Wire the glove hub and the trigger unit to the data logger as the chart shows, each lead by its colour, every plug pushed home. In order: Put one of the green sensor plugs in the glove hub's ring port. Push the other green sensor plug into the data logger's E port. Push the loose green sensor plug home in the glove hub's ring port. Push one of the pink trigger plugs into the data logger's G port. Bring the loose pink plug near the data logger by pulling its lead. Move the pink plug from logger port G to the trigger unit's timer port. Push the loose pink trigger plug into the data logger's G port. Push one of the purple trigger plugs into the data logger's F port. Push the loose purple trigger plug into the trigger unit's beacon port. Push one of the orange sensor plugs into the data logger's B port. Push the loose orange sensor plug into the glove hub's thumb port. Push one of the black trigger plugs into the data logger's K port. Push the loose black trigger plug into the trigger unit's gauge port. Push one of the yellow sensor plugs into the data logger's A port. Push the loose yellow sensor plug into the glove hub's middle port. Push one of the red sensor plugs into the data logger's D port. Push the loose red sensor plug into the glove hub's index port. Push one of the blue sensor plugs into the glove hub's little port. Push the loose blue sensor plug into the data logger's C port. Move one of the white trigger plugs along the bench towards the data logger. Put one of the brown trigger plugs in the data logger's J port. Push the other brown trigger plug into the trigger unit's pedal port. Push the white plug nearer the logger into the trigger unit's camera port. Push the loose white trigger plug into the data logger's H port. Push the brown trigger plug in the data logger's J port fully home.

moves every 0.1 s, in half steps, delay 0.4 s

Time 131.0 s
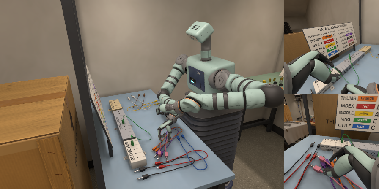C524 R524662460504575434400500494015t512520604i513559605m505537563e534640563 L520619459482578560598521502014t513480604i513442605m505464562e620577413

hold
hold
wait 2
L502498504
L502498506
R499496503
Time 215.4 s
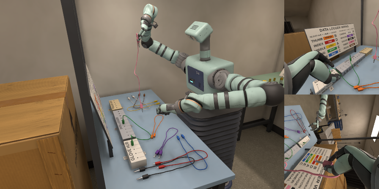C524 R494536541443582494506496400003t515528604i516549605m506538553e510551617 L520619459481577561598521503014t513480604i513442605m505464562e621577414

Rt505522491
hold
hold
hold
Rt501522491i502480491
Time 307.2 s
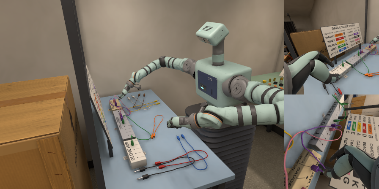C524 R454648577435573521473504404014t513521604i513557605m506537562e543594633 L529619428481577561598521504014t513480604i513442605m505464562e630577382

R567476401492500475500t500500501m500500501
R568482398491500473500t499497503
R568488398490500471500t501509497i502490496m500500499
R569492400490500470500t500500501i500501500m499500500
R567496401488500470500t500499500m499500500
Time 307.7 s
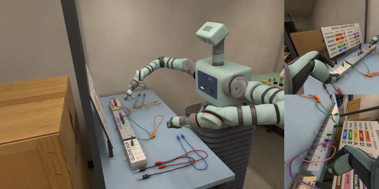C524 R469642555449584517474503404000t513533603i514545604m505537561e537596628 L529619428481577561598521504014t513480604i513442605m505464562e630577382

R566500404489500472500i499505502m500500501
R561508412492498475500
R555516419493498477500
R550528427492500482500
R545538436494500485500
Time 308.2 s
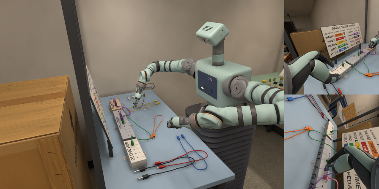C524 R488641526474596509474502404000t513532604i514547605m505537562e524602613 L529619427481577561598521504014t513480604i513442605m505464562e630577382

R543540441495500487500
R542540444495500489500
R539538447494498492500
R534532456495498493500
R524522469498500494500
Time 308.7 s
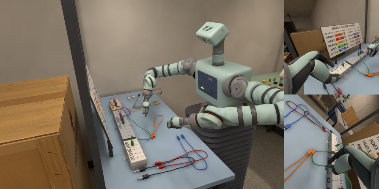C524 R502649505492600503474501403000t513531604i514548606m505537563e517612598 L529619427481577561598521504014t513480604i513442605m505464562e630577382

R515514483498500496500
R508504494
hold
R501498502
hold
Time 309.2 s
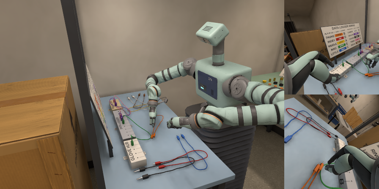C524 R511659492499600501475501403000t513531604i514548606m505537563e517620588 L529619427481577561598521504014t513480604i513442605m505464562e630577382

hold
hold
hold
hold
hold
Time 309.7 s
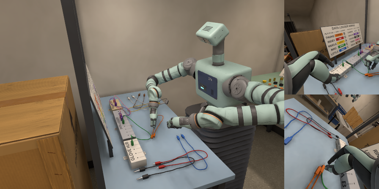C524 R512659491500600500475500403000t513531604i514548606m505537563e517620588 L529619427481577561598521504014t513480604i513442605m505464562e630577382

R500496504
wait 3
R503506501
R503516501
R502530504
R502540504
R501540502
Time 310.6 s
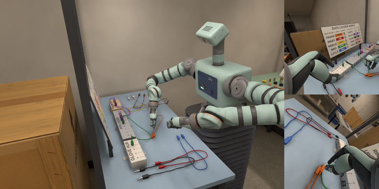C524 R511659492500600500475500403000t513531604i514548606m505537563e517621588 L529619427481577561598521504014t513480604i513442605m505464562e630577382

R503534501
R506524504500498500500
R513512505500494500500
R522504506498488501500
R531500507498484501500
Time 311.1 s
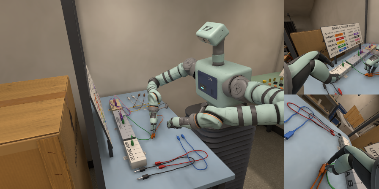C524 R511669492500600500475500403000t513531604i514548606m505537563e520626588 L529619427481577561598521504014t513480604i513442605m505464562e630577382

R534500510500482500500
R534498510502480499500
R536496509499480498500
R534494508499482498500
R526488506500486500500
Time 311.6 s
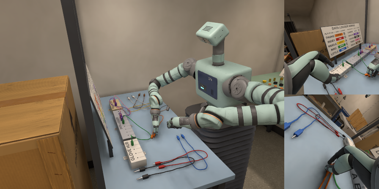C524 R517672493500600500485500401000t513531604i514548606m505537563e521627590 L529619427481577561598521504014t513480604i513442605m505464562e630577382

R515482505500492500500
R500482500500500500500
R485484495500506500500
R474490494500510500500
R469496493500514500500
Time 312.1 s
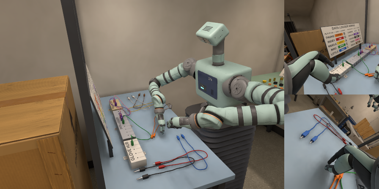C524 R525671494500600500501500400000t513531604i514548606m505537563e521626591 L529619427481577561598521504014t513480604i513442605m505464562e630577382

R468496491500514500500
R468496491500514500500
R468498491500516500500
R468498491498514501500
R471500492498512501500
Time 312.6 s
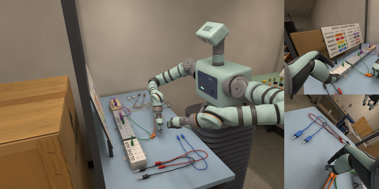C524 R519669492500600500493500400000t513531604i514548606m505537563e519624589 L529619427481577561598521504014t513480604i513442605m505464562e630577382

R474502494501512502500
R486508497501506502500
R500514500498498501500
R513512501498488501500
R525502503500480500500
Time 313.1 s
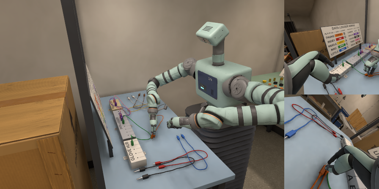C524 R510669489501600500480500402000t513531604i514548606m505537563e518625586 L529619427481577561598521504014t513480604i513442605m505464562e630577382

R526486505500480500500
R520470502500486500500
R512456502500492500500
R505448502
R503456501
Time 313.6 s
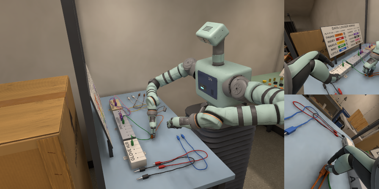C524 R512672489500600500488500401000t513531604i514548606m505537563e519625586 L529619427481577561598521504014t513480604i513442605m505464562e630577382

R501472502
R501484502
hold
hold
hold
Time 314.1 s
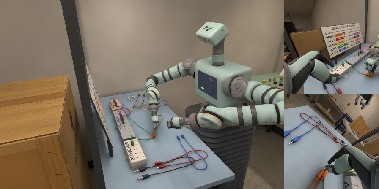C524 R514661489500600500494500400000t513531604i514548606m505537563e516618586 L529619427481577561598521504014t513480604i513442605m505464562e630577382

R502498504500494500500
R502498504500488500500
R501498502500478500500
R501500502500470500500
R502502504498468501500
R500502504498466501500
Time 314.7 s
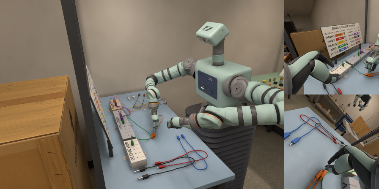C524 R514660489500600500497500400000t513531604i514548606m505537563e515618586 L529619427481577561598521504014t513480604i513442605m505464562e630577382

R499502503500464500500
R501500502500466500500
R502500504500466500500
R502502504500464500500
R499502503500464500500
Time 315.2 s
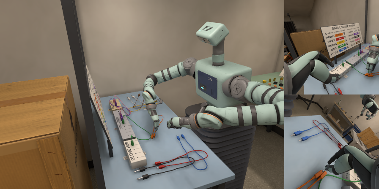C524 R514661489500600500526500403000t513531604i514548606m505537563e515617583 L529619427481577561598521504014t513480604i513442605m505464562e630577382

R499500503500466500500
R502500504500466500500
R500502504500466500500
R502502504500466500500
R499502503500466500500
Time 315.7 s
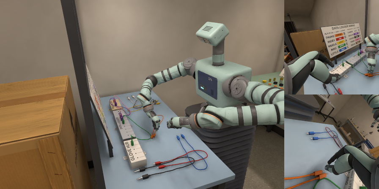C524 R513662490500600500557500418000t513531604i514548606m505537563e514617578 L529619427481577561598521504014t513480604i513442605m505464562e630577382

R499502503500466500500
R502500504501466502500
R502500504501464502500
R502502504500466500500
R500502504500466500500
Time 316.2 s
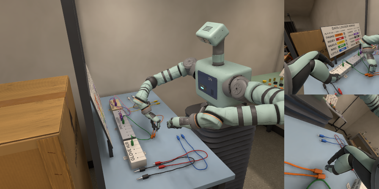C524 R513664490501600499581499441000t513531604i514548606m505537563e513617570 L529619427481577561598521504014t513480604i513442605m505464562e630577382

R499502503501466502500
R501502502501466502500
R502500504500464500500
R500500504500464500500
R500500504501466502500
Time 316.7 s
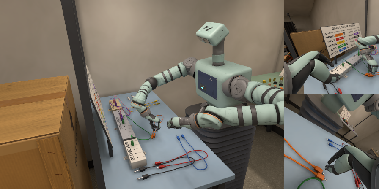C524 R513665490501600500596499472000t513531604i514548606m505537563e513616562 L529619427481577561598521504014t513480604i513442605m505464562e630577382

R502502504501466502500
R502502504500466500500
R501500502500466500500
R501502502501466502500
R500502504501466502500
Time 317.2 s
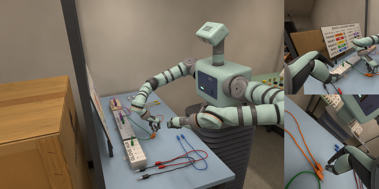C524 R512666491500600500600500505000t513531604i514548606m505537563e514614553 L529619427481577561598521504014t513480604i513442605m505464562e630577382

R500500504500464500500
R502500504500464500500
R502502504501466502500
R500502504501466502500
R502502504500466500500
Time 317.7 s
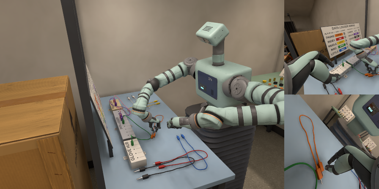C524 R512667491500600500592500538000t513531604i514548606m505537563e515612546 L529619427481577561598521504014t513480604i513442605m505464562e630577382

R502500504500466500500
R502500504500466500500e503486481
R501502502498466501500
R499502503498464501500e502486484
R500500504501464502500
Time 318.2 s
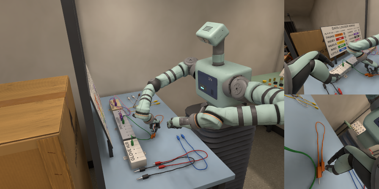C524 R512668491500600500574499567000t513531604i514548606m505537563e517611541 L529619427481577561598521504014t513480604i513442605m505464562e630577382

R500500504501466502500e504486488
R502502504500468500500e502486488
R502502504500470500500
R502506504500476500500e504500494
R501508502500484500500
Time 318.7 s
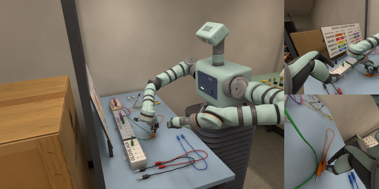C524 R511670492500600500548500588000t513531604i514548606m505537563e517607537 L529619427481577561598521504014t513480604i513442605m505464562e630577382

R501508502
R502506504
hold
hold
hold
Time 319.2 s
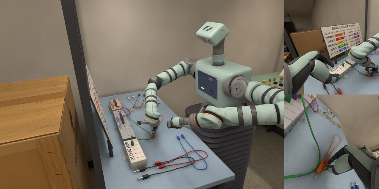C524 R511672492500600501527499596000t513531604i514548606m505537563e518606536 L529619427481577561598521504014t513480604i513442605m505464562e630577382

R503504503
R505502502
R512502502
R519502503
R523502503t499499501i499502501
R526502505t498499501i499503501
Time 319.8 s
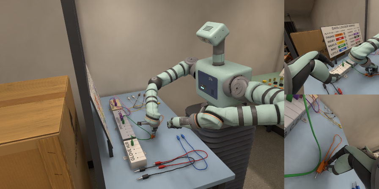C524 R511672492500600501527499596000t513531604i514547605m505537563e518606536 L529619427481577561598521504014t513480604i513442605m505464562e630577382

R525500507
R525496507i500500499
R528496504t500501499
R528498504
R526498505
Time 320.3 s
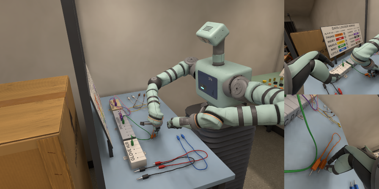C524 R517673492500600501527500596000t512530605i513549606m505537563e517607537 L529619427481577561598521504014t513480604i513442605m505464562e630577382

R523496503
R517496504
R510498504
hold
R503498501
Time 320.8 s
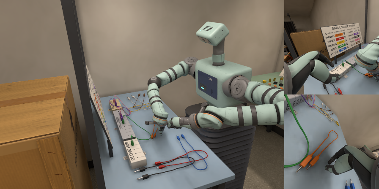C524 R523673493500600501527500596000t512531604i513548605m505537563e517606538 L529619427481577561598521504014t513480604i513442605m505464562e630577382

hold
hold
R499486503498504501500
R494474502498510501500
R488462498500518500500
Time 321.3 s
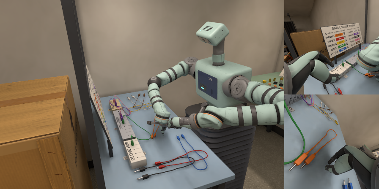C524 R525673493500600501527499596000t512531604i513548605m505537563e517606537 L529619427481577561598521504014t513480604i513442605m505464562e630577382

R486450497500526500500
R486446497500532500500
R485448500500538500500
R486460503500550500500
R490474506502562499500
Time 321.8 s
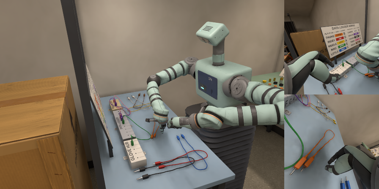C524 R523666492500600500537500593000t512531604i513548605m505537563e515600538 L529619427481577561598521504014t513480604i513442605m505464562e630577382

R492480508503568501500
R493484509501570502500
R493486509500572500500
R493486509502572499500
R493486509502572499500
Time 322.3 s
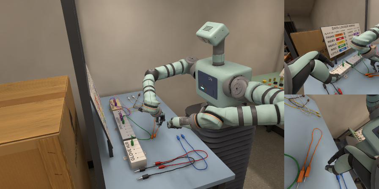C524 R519656492499600501576500565000t512531604i513548605m505537563e512593545 L529619427481577561598521504014t513480604i513442605m505464562e630577382

R494486511502572499500
R494486511502572499500
R493484509502572499500e495486562
R493484509502574499500
R491486510502572499500
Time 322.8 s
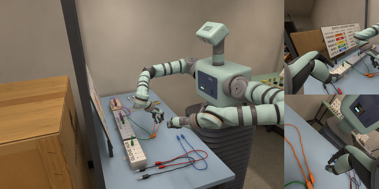C524 R517653494500600503600500501000t512531604i513548605m505537563e508592560 L529619427481577561598521504014t513480604i513442605m505464562e630577382

R493486509499572498500
R494486511499572498500
R494486511501572497500e510462550
R493486509501572497500
R493484509500572500500
